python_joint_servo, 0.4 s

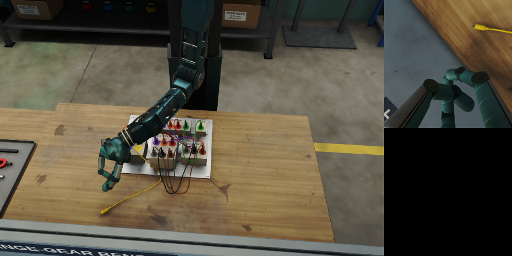R joints 32 4 92 -61 -35 -73, 504 -323 1002, 70 -38 -60, 14 90 -41, 12, tips 0 30 106, 4 3 148, -8 4 151. Torso joints 825. Base. Camera 988 -69 1866, -63 3 -77, 5 100 0
arm.servo_j([0.561, 0.067, 1.600, -1.061, -0.607, -1.277])
arm.gripper.move(0.012)
arm.move_thumb(0.000, 0.030, 0.106)
arm.move_index(0.004, 0.003, 0.148)
arm.move_middle(-0.008, 0.004, 0.151)
torso.move(0.825)
base.move(0.000, 0.000, 0.000)

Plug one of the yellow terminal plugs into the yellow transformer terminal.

arm.servo_j([0.555, 0.094, 1.393, -1.309, -0.376, -1.581])
arm.gripper.move(0.000)
arm.move_thumb(0.000, 0.029, 0.105)
arm.move_index(0.000, 0.000, 0.145)
arm.move_middle(-0.002, 0.002, 0.148)
